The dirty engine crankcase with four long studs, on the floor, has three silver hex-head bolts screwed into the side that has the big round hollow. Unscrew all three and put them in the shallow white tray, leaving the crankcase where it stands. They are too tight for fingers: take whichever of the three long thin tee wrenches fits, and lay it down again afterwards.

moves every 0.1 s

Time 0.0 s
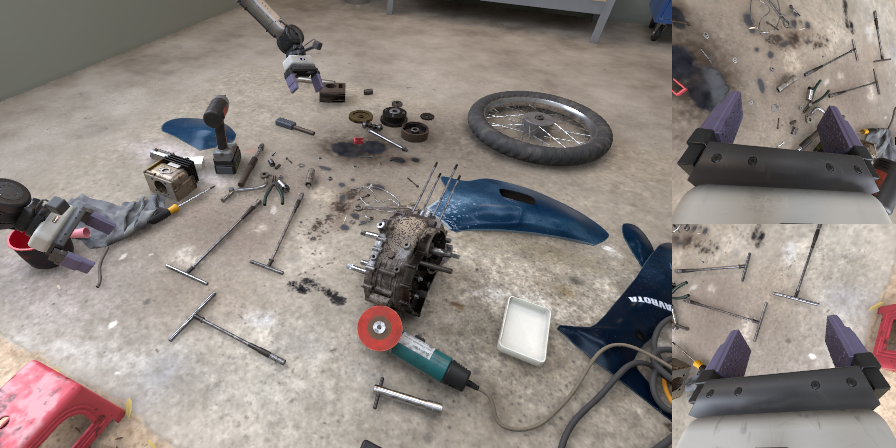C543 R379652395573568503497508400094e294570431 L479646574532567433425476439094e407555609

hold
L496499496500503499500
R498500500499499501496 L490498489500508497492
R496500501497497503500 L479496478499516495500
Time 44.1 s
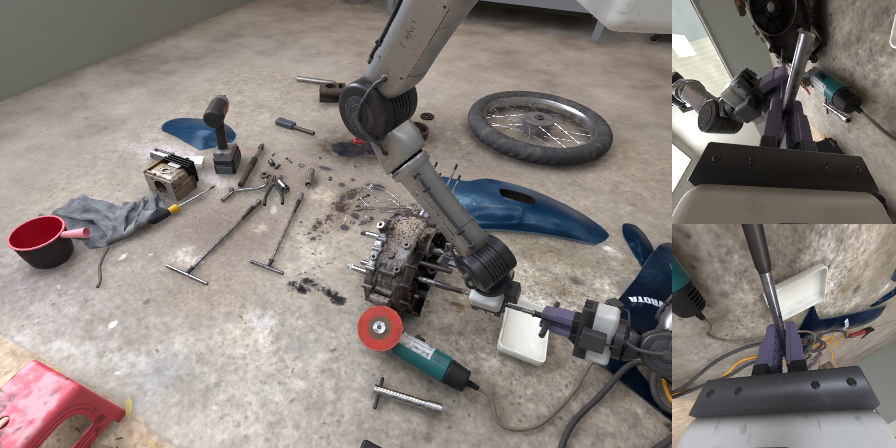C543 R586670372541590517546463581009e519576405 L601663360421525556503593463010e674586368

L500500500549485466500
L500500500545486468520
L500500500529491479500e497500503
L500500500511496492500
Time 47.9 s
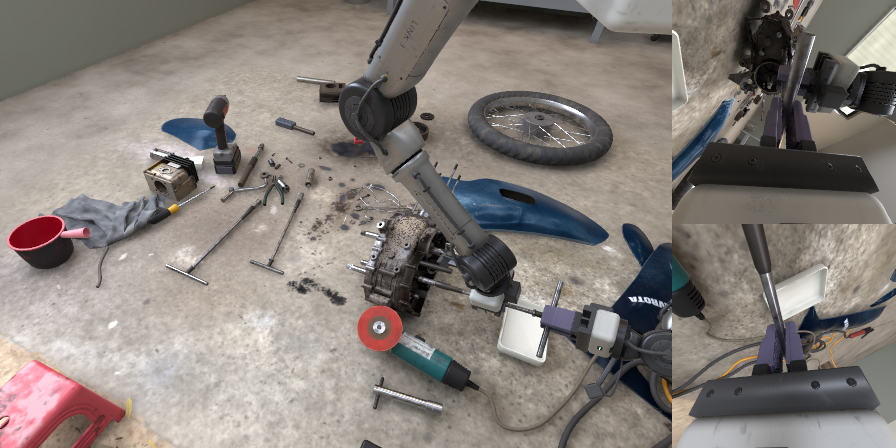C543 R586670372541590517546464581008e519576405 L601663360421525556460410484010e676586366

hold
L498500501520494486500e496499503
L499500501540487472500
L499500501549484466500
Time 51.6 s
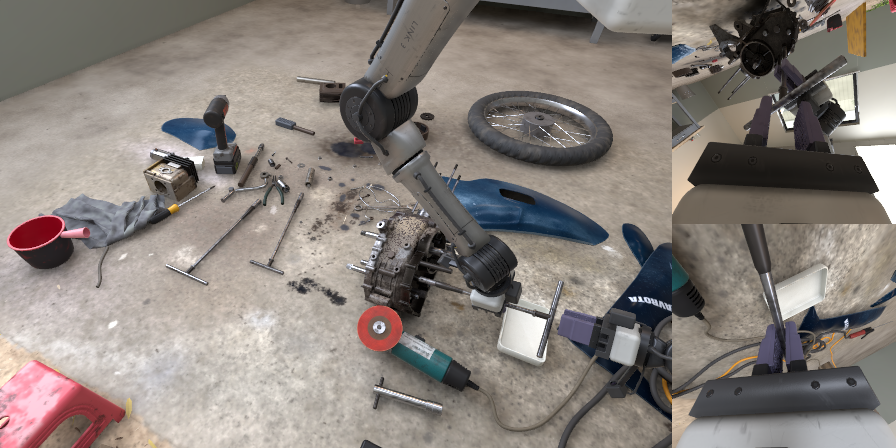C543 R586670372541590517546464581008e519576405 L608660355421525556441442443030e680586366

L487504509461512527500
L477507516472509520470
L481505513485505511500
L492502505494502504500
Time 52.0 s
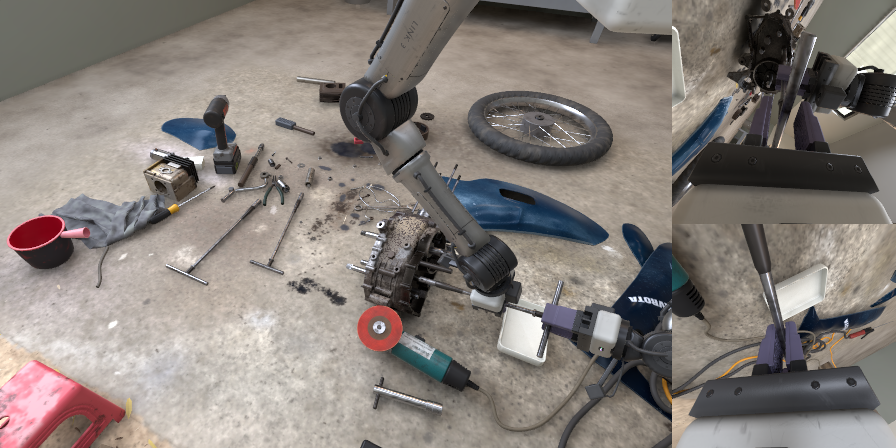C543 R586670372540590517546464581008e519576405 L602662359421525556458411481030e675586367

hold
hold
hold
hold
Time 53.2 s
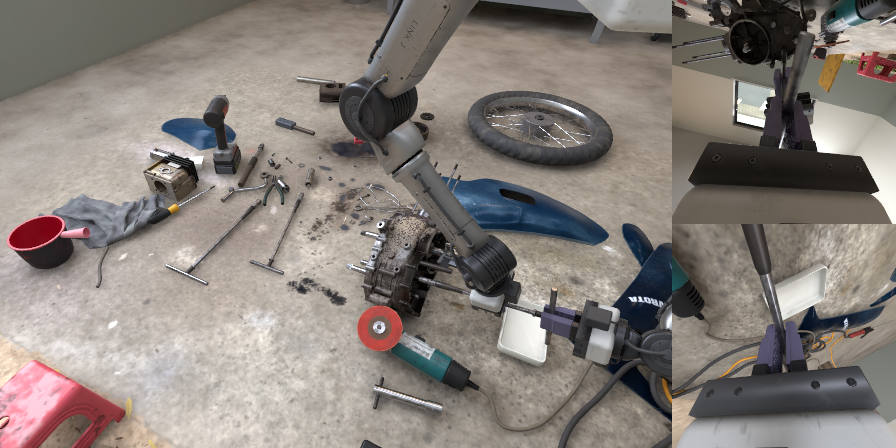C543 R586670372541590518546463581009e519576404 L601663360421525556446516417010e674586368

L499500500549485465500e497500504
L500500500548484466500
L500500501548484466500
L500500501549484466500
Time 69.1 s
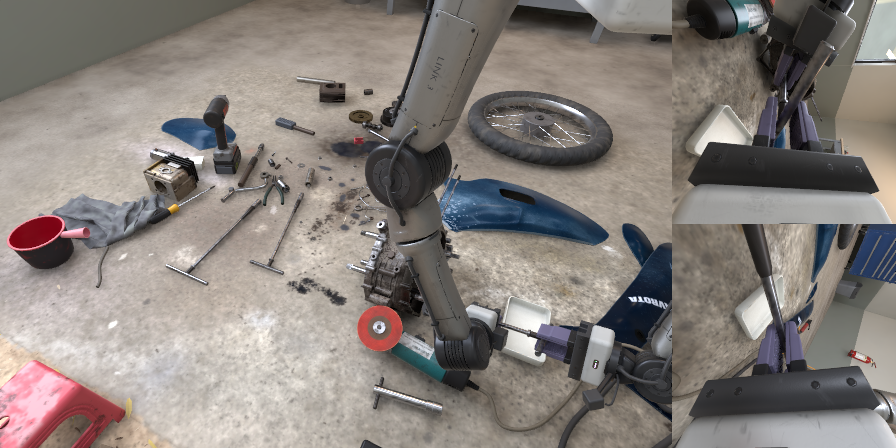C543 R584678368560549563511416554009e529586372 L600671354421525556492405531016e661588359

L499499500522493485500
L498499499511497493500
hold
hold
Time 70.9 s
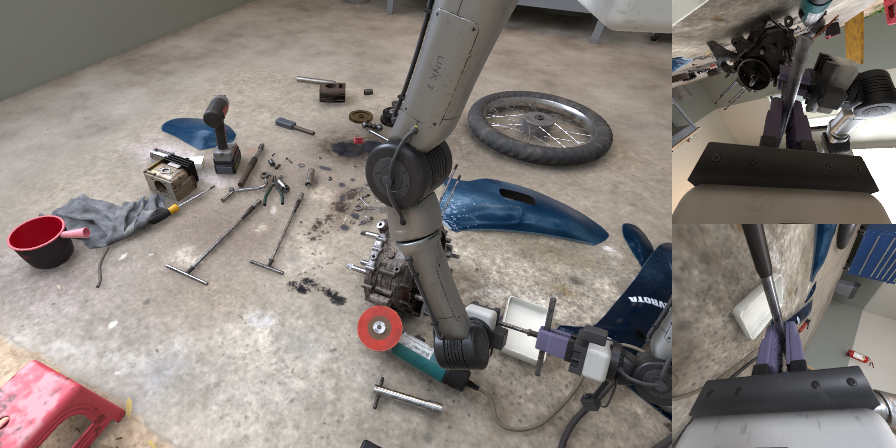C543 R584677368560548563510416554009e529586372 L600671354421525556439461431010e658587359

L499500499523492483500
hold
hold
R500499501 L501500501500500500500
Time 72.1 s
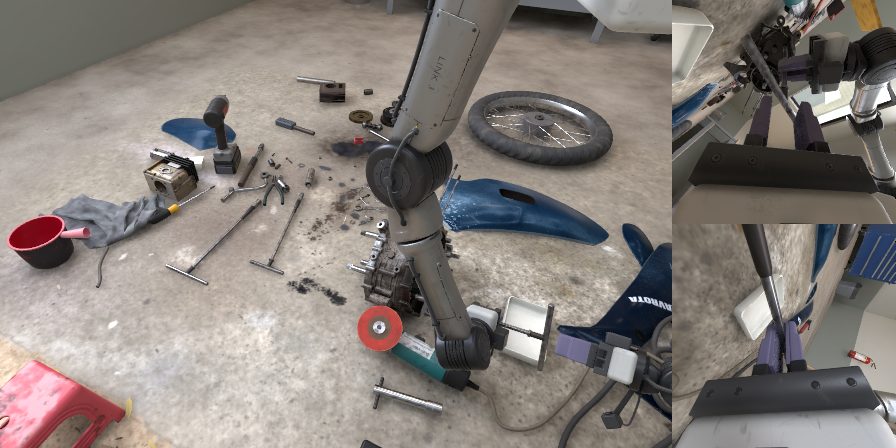C543 R584678368560549564511416554008e529586372 L607669349421525556446428456030e664588360

L499500500452515534500
L501500500451515534500
L501500500451515534500
L500500501452516534500e501500499
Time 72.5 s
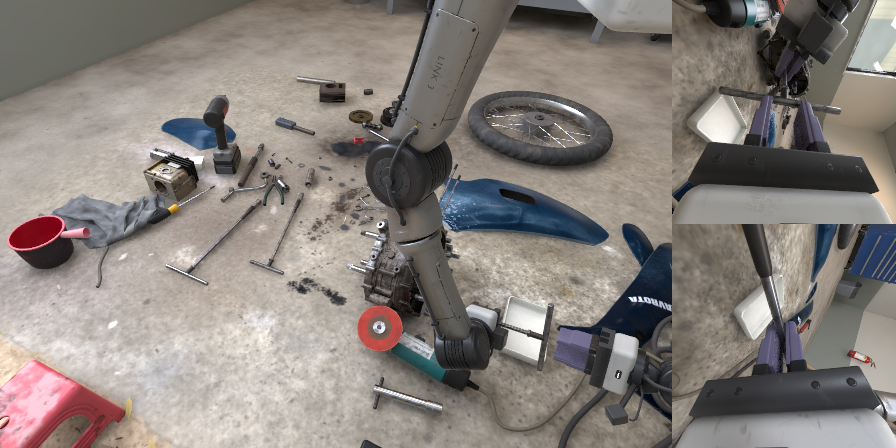C543 R584678368560549563511416554008e529586372 L606669349421525556496407536030e666588359

L499500500452516534500
L499500500452515534500
L500500500452515534500
L498501502453515533500
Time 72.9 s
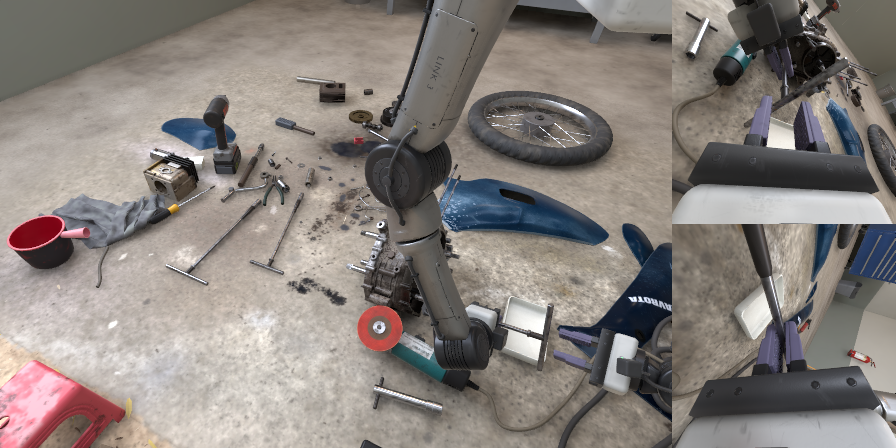C543 R584678368560549563511416554008e529586373 L606669349421525556545462581030e667588358

L488504509461512528500
L478507516472509520470
L481505513485505511500
L492502505
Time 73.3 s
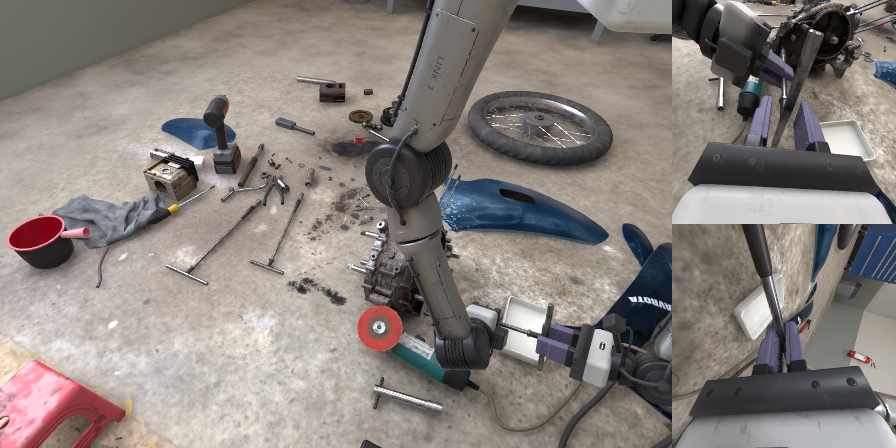C543 R584678368560549563511416554008e529586373 L600671354421525556560514579030e663588357

L500500500499500500500
L502500500
hold
L499500500
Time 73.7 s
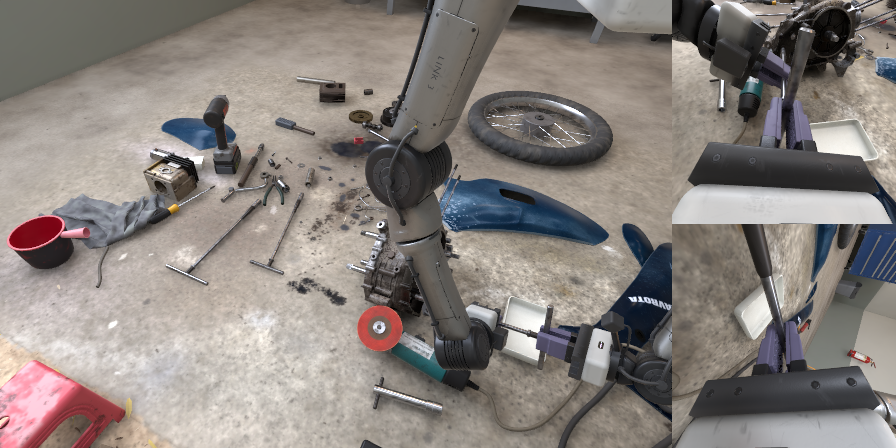C543 R584678368560549563511416554008e529586372 L600671354421525556560515578010e663588357

hold
hold
hold
L499500500520494486500e496500502
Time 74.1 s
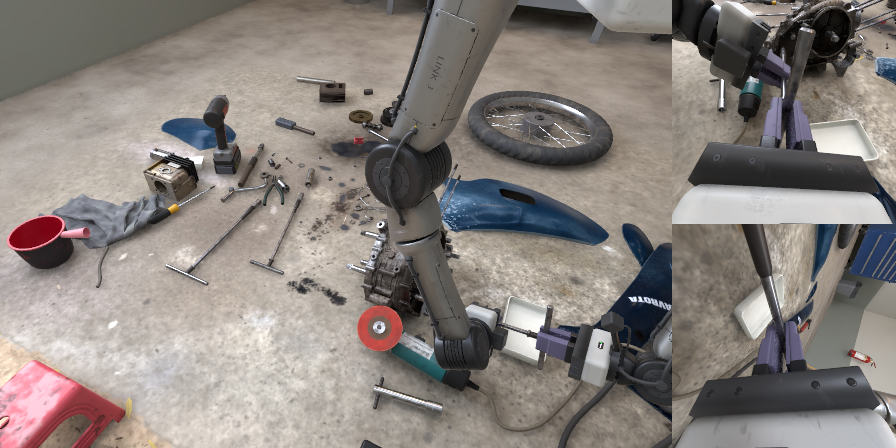C543 R584678368560549563511416554008e529586373 L600671353421525556560511579010e663588357

L499500500539487472500
L500500500548485467500
L500501501549484466500
L500500501549484466500
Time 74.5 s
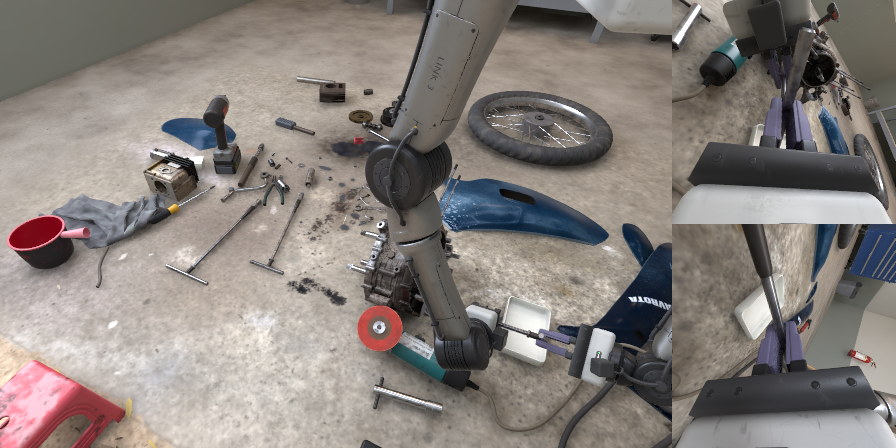C543 R584678368560549563511416554009e529586372 L600671353421525556528433569010e662588358

L500500501548484465500e496499503
L500501500548485466500
L500501500549485466500
L500501500549485466500
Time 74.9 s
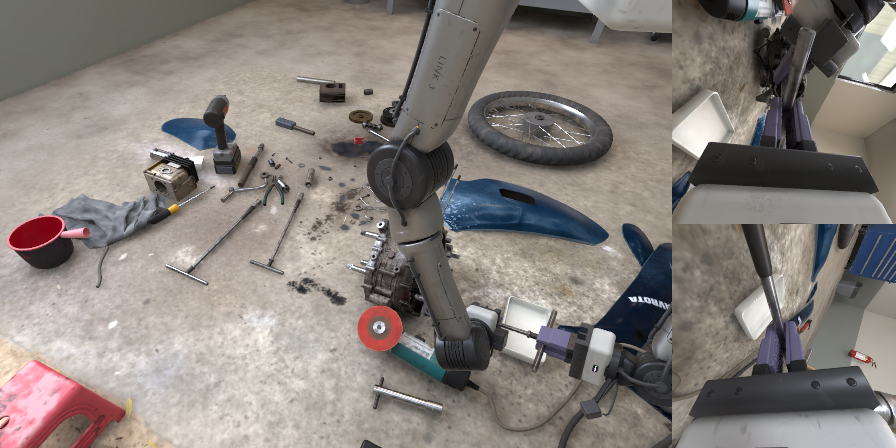C543 R584678368560549563512416554009e529586372 L600671353421524556475403507010e660588358

L500500500549485465500e498500505
L500501501548485465500
L500501501548484465500
L500501501548484465500
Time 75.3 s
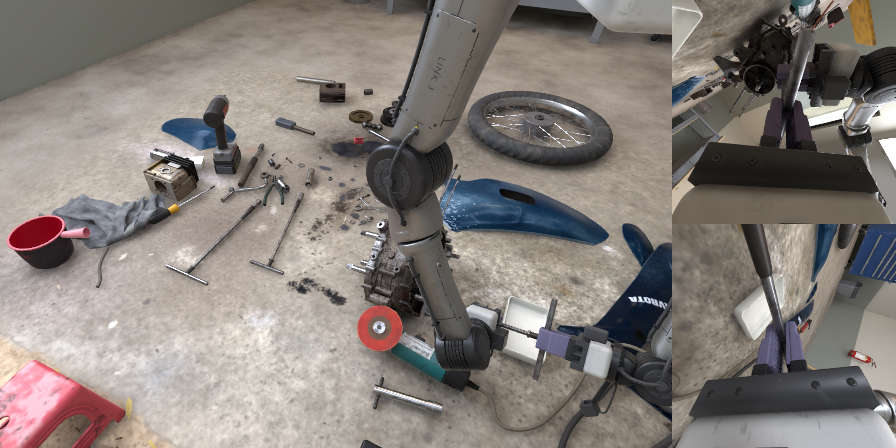C543 R584678368560549563511416554009e529586372 L600671354421525556441446440010e659588359

L500501500545485467520
L499501499529491479500
hold
hold
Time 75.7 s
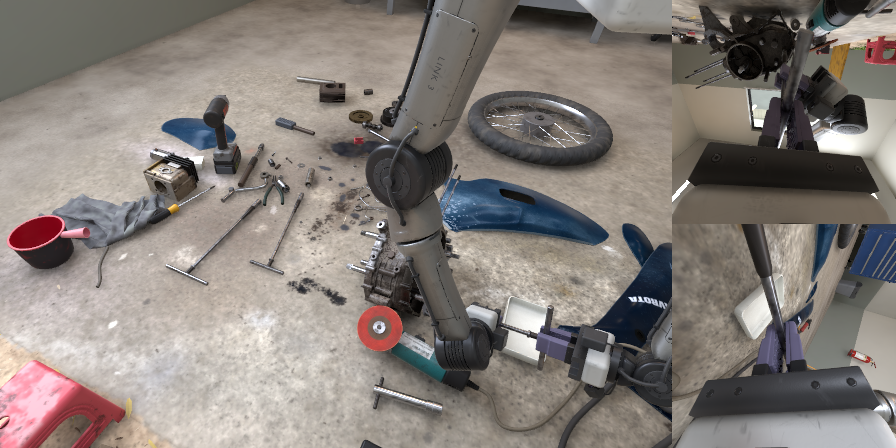C543 R584678368560549563511416554008e529586372 L600671353421525556439485422017e659588359

L500500501500500500500
hold
L502499500498500501500
L512496492490503507500
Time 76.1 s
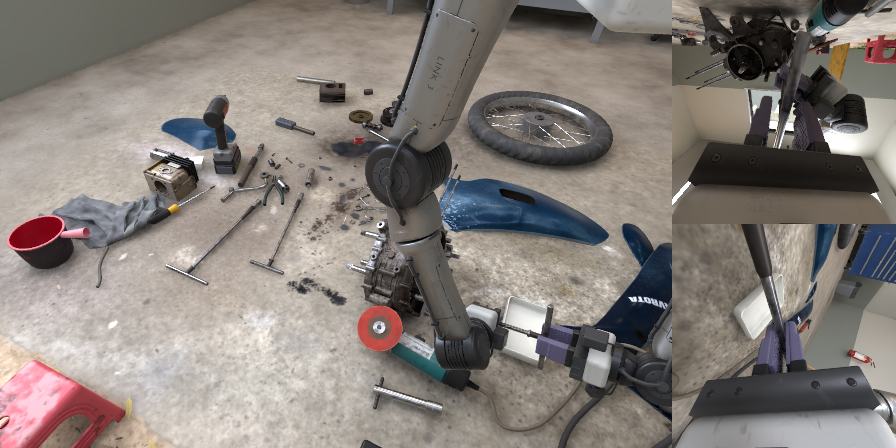C543 R584678368560549563511416554008e529586373 L601671353421525556439483422030e659588359

L521494485479506515500e515500503
L518495487466510523500e512500501
L506498496457514530500e506500499
L499500501453515533500e503500498
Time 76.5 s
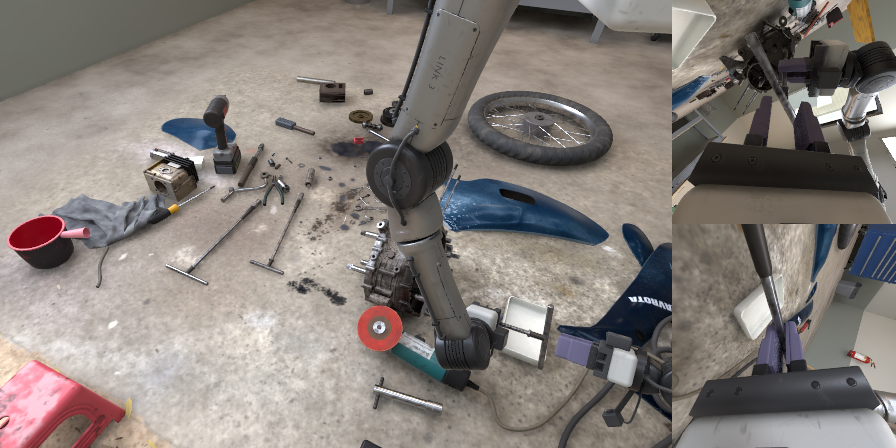C543 R584678368560549563511416554008e529586372 L606669349421525556446428457030e664588360

L498500501452515534500
L499500500452515534500
L500500500451516534500
L500500500452516534500
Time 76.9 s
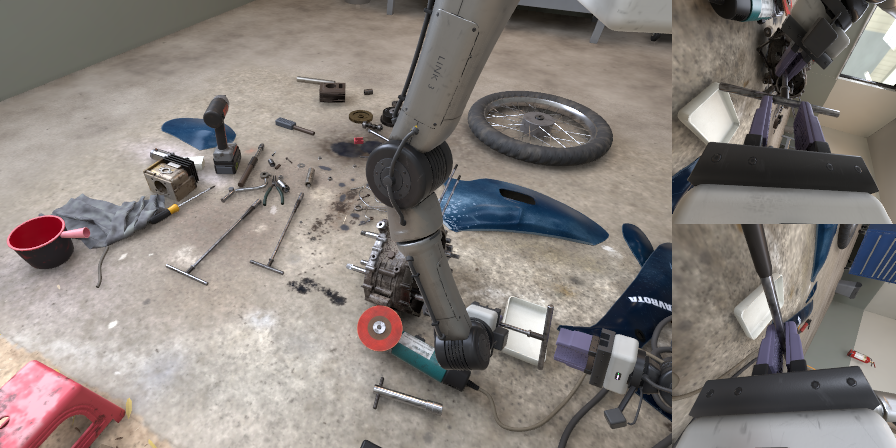C543 R584678368560549563511416554008e529586372 L606669349421525556489405528030e666588359

L500500501452515534500e501500500
L499500501452515534500
L499500501451515534500
L500500500451516534500
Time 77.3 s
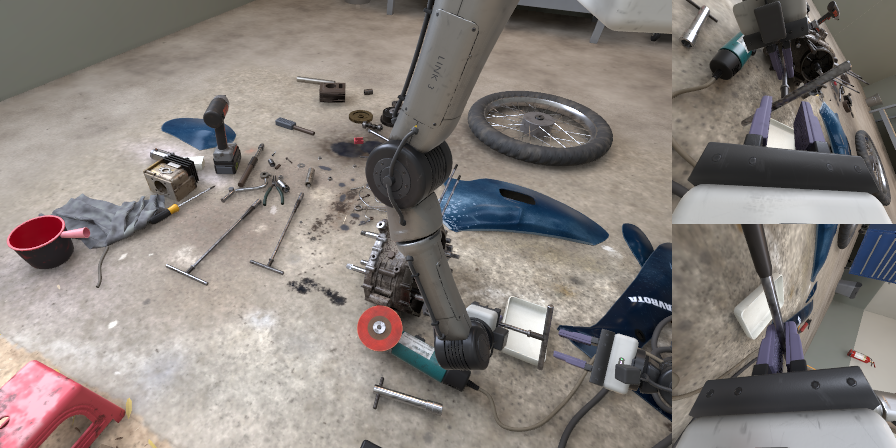C543 R584678368560549563511416554008e529586372 L606669349421526556540453579030e667588359

L498500501454515533500
L487504509462512527500
L477507516472509520470
L480505514484505511500
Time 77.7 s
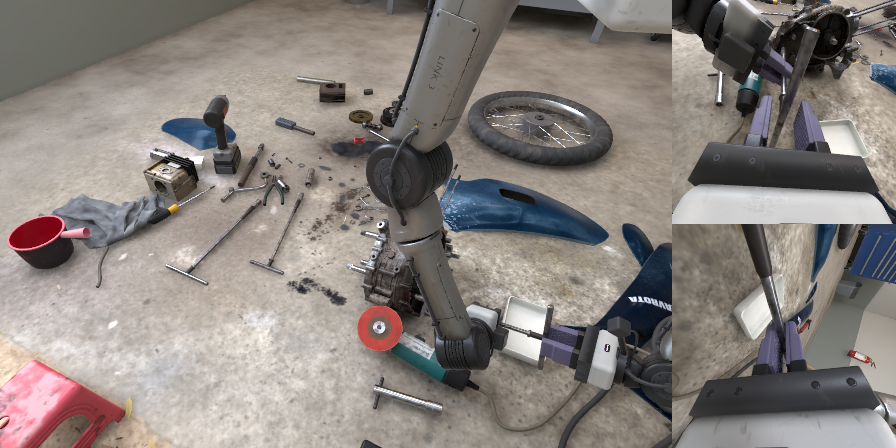C543 R584678368560549563511416554008e529586372 L600671353421525556560512579030e664588357

L492502505494502504500
hold
hold
hold
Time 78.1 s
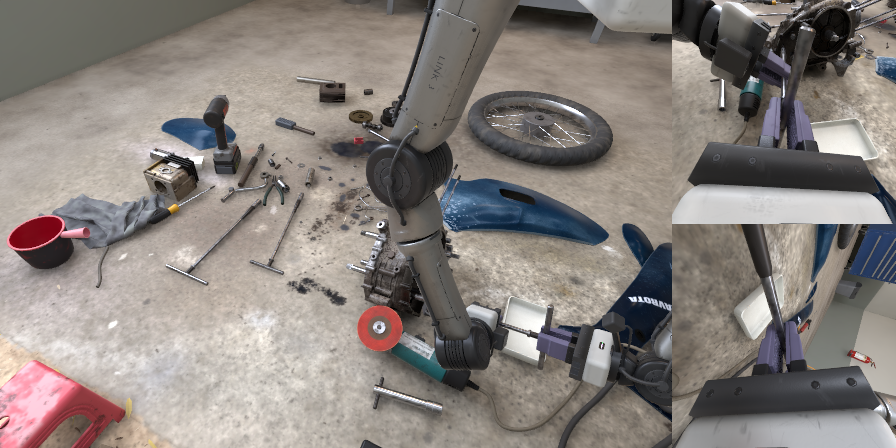C543 R584678368560549563511416554008e529586372 L600671353421525556560515578010e663588357

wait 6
L498500501
hold
hold
L498500501520494486500e495500502
L498500501540487472500
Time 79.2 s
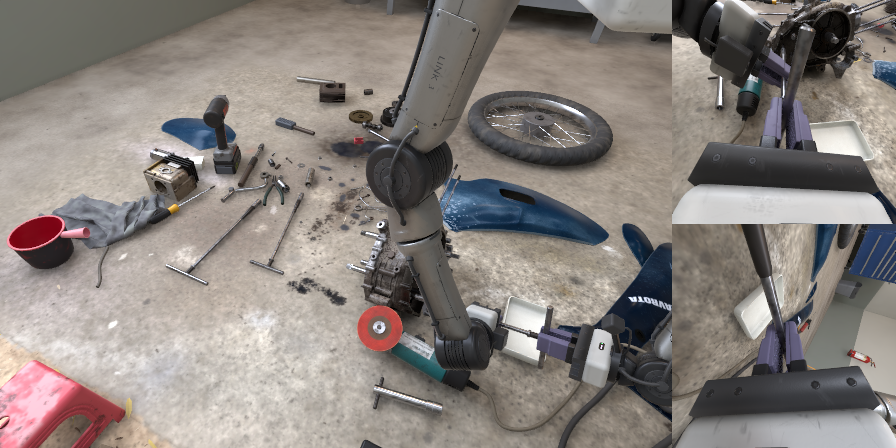C543 R584678368560549563511416554008e529586372 L600671353421525556559502581010e662588357

L498500502548484466500
L498501502549484466500
L498501502549484466500
L498500501549485466500
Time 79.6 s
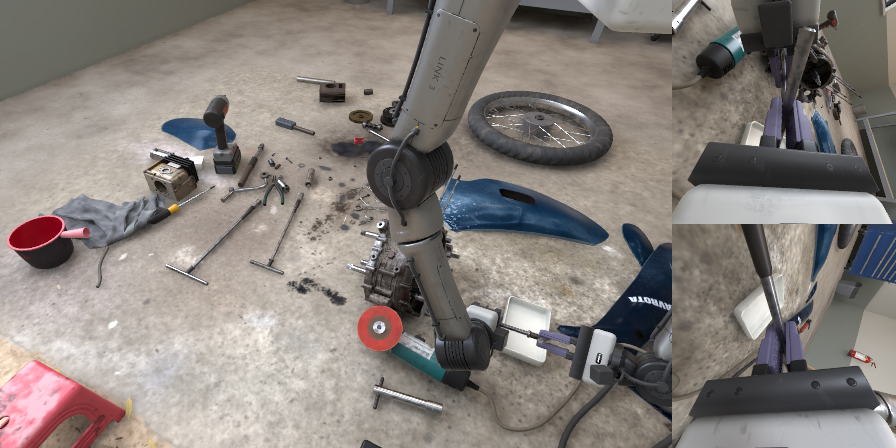C543 R584678368560549563511416553009e529586372 L600671353421525556522426563010e661588357

L498500501548485466500e496500503
L498501501548484466500
L498501502549484465500
L498501502549484465500
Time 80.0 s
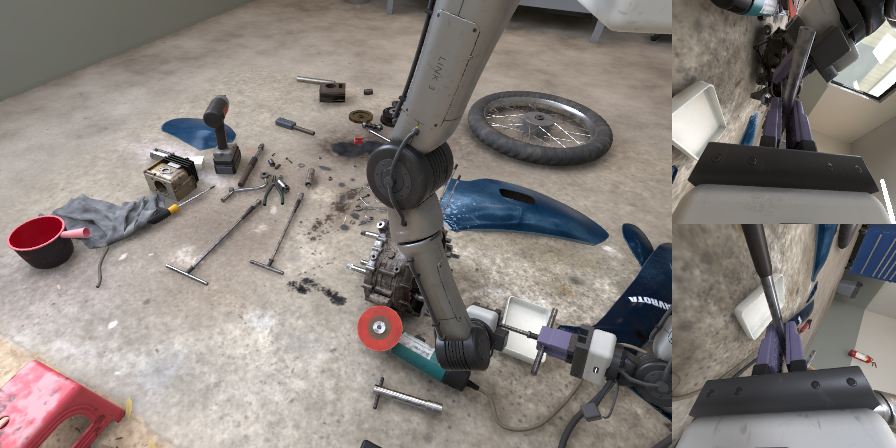C543 R584678368560549563512416553009e529586372 L600671353421525556475403508010e660588358

L498501502549484465500
L498501502548484465500e495499503
L498501501548484465500
L498502501546485467520
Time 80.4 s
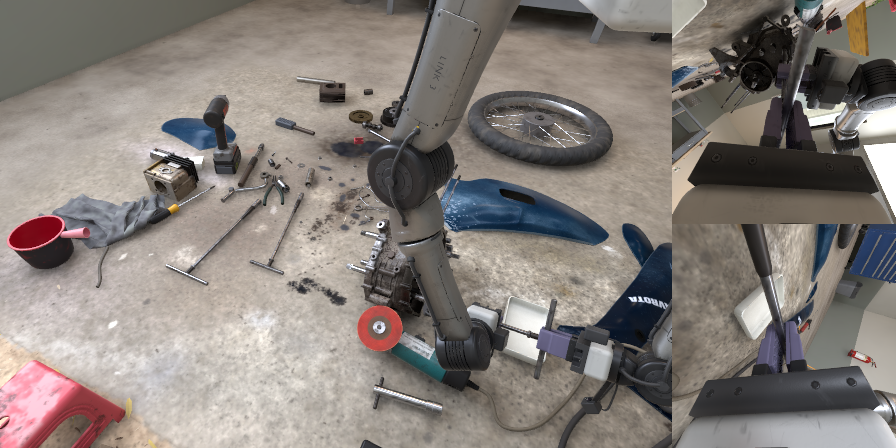C543 R584678368560549563512416554008e529586372 L600671353421525556439455435010e659587359

L498502501529491479500
L498501501511496492500
L498501502
hold
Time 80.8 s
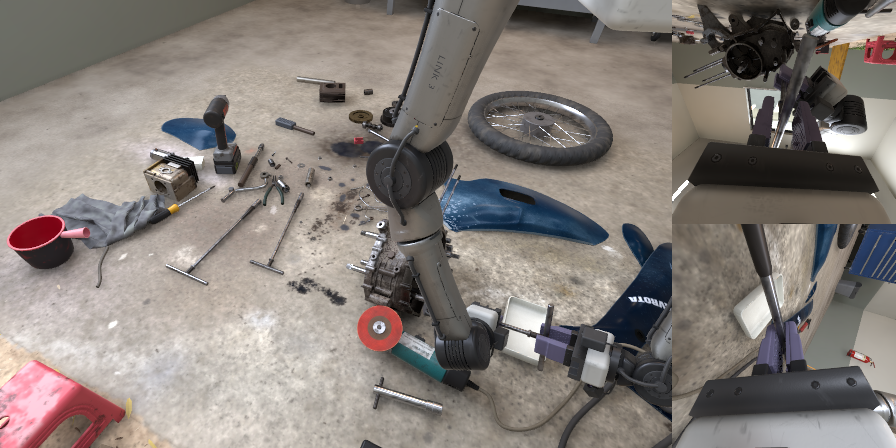C543 R584677368560549563511416554008e529586372 L600671353421524556440486421030e658587359

hold
L502499499498501501500
L512496492490503507500
L521493485479507514500
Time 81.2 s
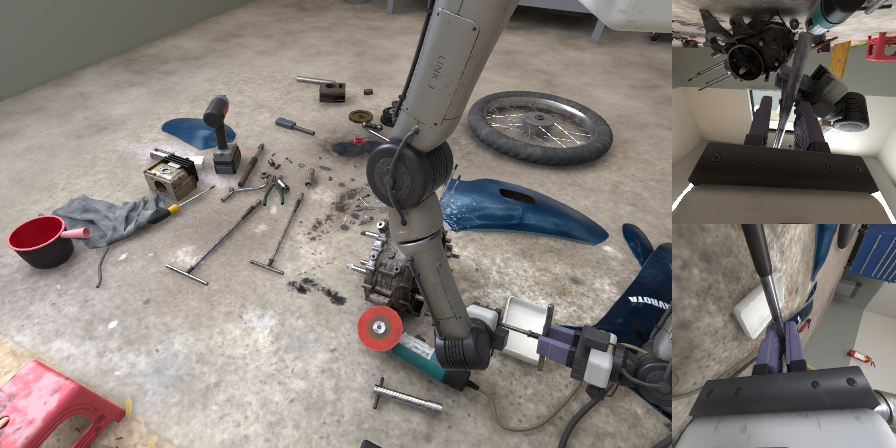C543 R584677368560549563511416554008e529586372 L601670352421525556439478424030e660587359

R498500501 L518495488467511523500e514501503
L506498496457513530500
L498500501453514534500
L497500501452515534500
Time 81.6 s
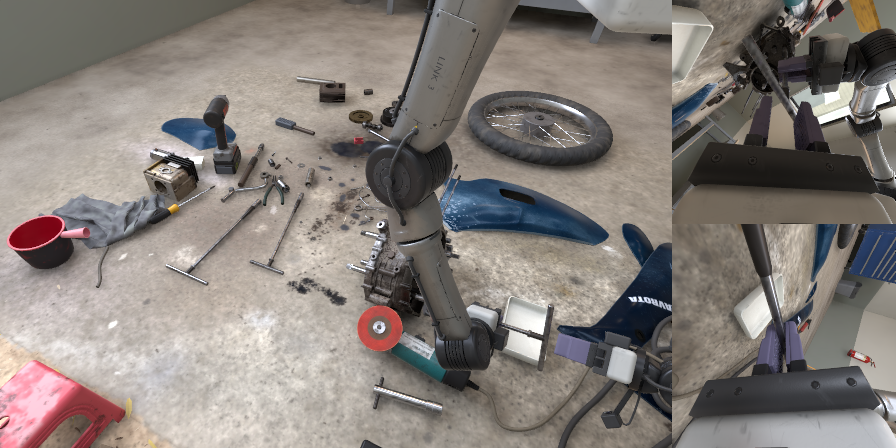C543 R584678368560549563511416554008e529586373 L606669349421525556450421464030e665588360

L499500500451516534500
L500500500451516534500
L500500501452515534500e500500499
L499500501452515534500
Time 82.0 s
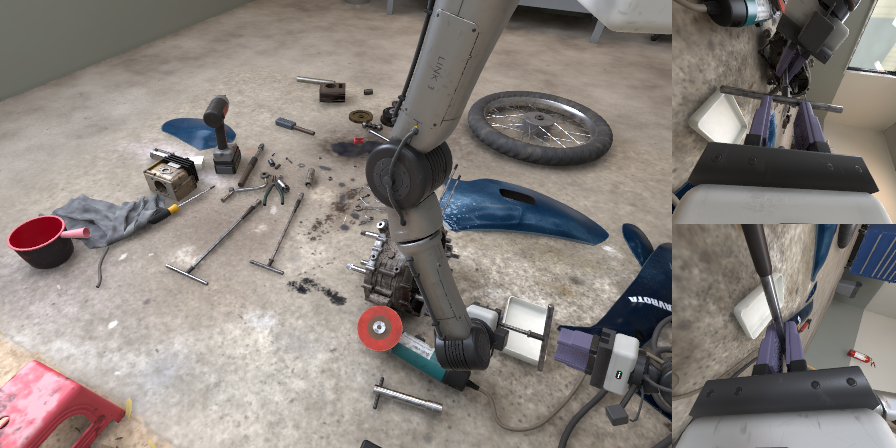C543 R584678368560549563511416554008e529586373 L607669349421525556496407536030e666588359

L497500501452515534500
L498500500451516534500
L499500500451516534500
L497501503454515533500
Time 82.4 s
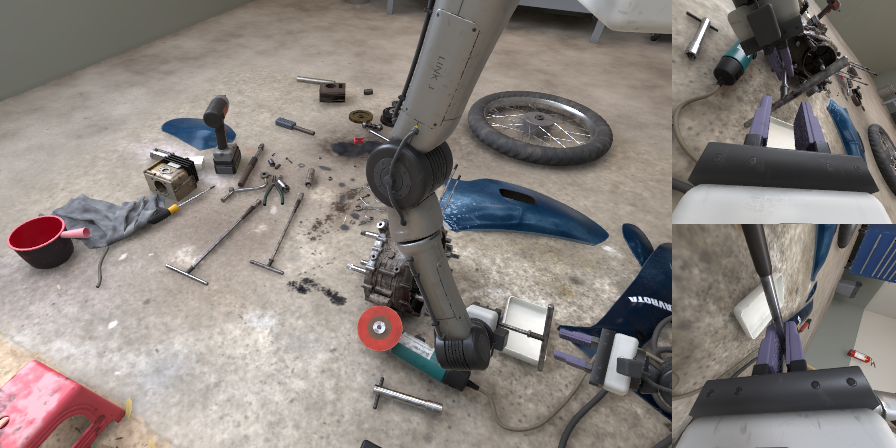C543 R584678368560549563511416554008e529586372 L606669349421526556545462581030e668588358

L487504510462512528500e489500499
L477507516472509520470e480500500
L480505514484505511500
L491502505
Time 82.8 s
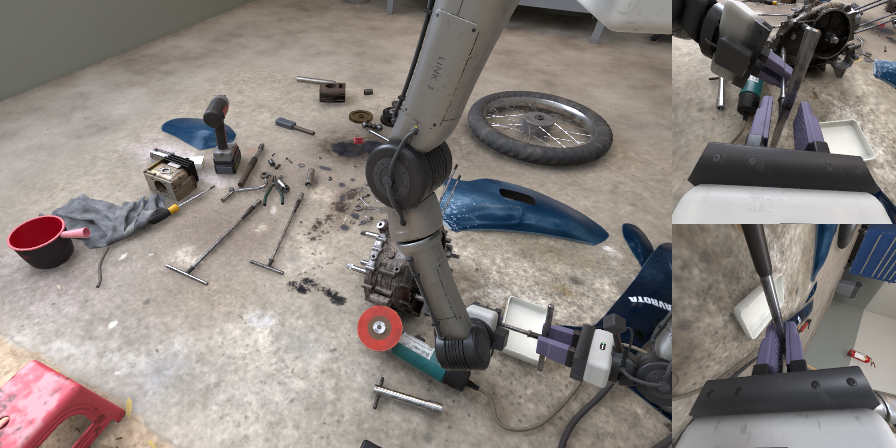C543 R584677368561549563511416554008e529586373 L600671353421525556560514579024e662588358

hold
L501500500
hold
hold
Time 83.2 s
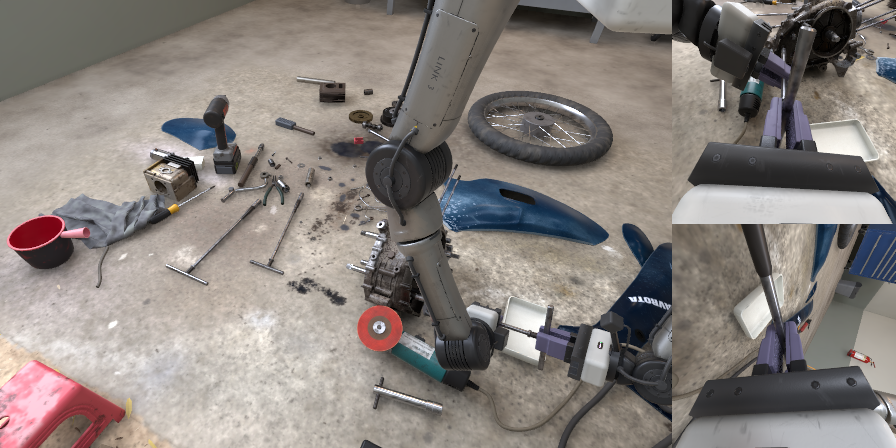C543 R584678368560549563511416554008e529586372 L600671353421525556560514579010e662588358

hold
L500500500520494486500
L500500500540488473500
L500500500548485467500
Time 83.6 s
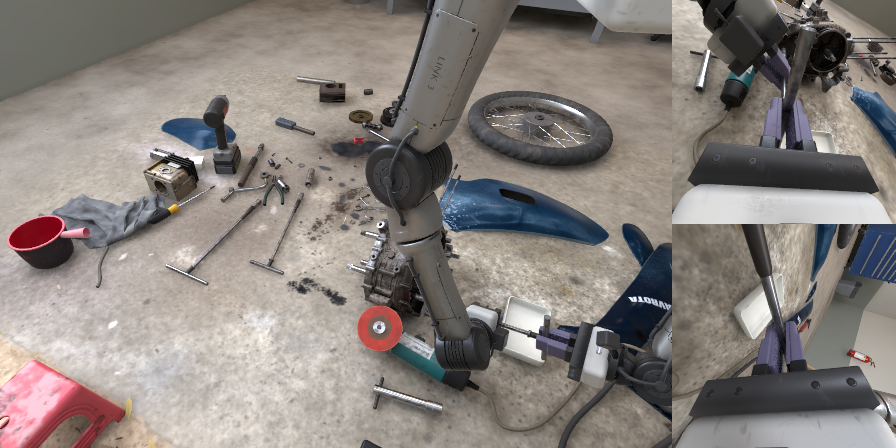C543 R584678368560549563511416554009e529586372 L600671353421525556549471582010e662588357

L500500500549485466500
L500500500549484466500e497499503
L500500500549484465500
L500500500548485465500
